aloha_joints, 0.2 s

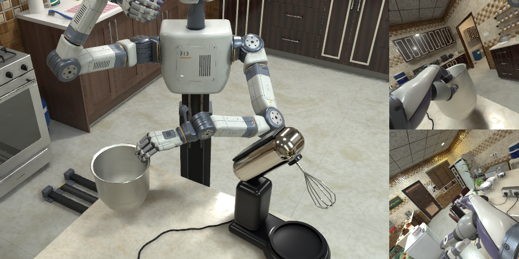R joints 95 50 -21 119 -86 77 -77, 375 -123 633, 7 96 -28, 99 -3 15, 96, tips 15 -12 123, 21 106 124, 4 106 125, -13 107 122, -28 104 102. L joints 58 10 -55 85 75 -41 -6, 573 -179 193, 3 -61 -79, -43 70 -56, 0, tips 19 -53 120, 20 -68 125, 4 -60 124, -12 -59 121, -27 -68 109. Torso joints 809. Base. Camera 1720 -14 1082, -82 0 -57, 0 100 0
[1.013, 0.179, -0.966, 1.490, 1.316, -0.708, -0.108, 0.00, 0.019, -0.053, 0.120, 0.020, -0.068, 0.125, 0.004, -0.060, 0.124, -0.012, -0.059, 0.121, -0.027, -0.068, 0.109, 1.666, 0.875, -0.370, 2.069, -1.502, 1.341, -1.346, 1.00, 0.015, -0.012, 0.123, 0.021, 0.106, 0.124, 0.004, 0.106, 0.125, -0.013, 0.107, 0.122, -0.028, 0.104, 0.102, 0.809, 0.000, 0.000, 0.000]

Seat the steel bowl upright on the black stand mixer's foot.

[0.961, 0.333, -0.928, 1.679, 1.337, -0.731, -0.104, 0.00, 0.014, -0.076, 0.105, 0.020, -0.048, 0.118, 0.005, -0.051, 0.119, -0.012, -0.058, 0.121, -0.028, -0.067, 0.109, 1.666, 0.877, -0.368, 2.070, -1.500, 1.342, -1.345, 1.00, 0.015, -0.012, 0.123, 0.021, 0.106, 0.124, 0.004, 0.106, 0.125, -0.013, 0.107, 0.122, -0.028, 0.104, 0.102, 0.809, 0.000, 0.000, 0.000]
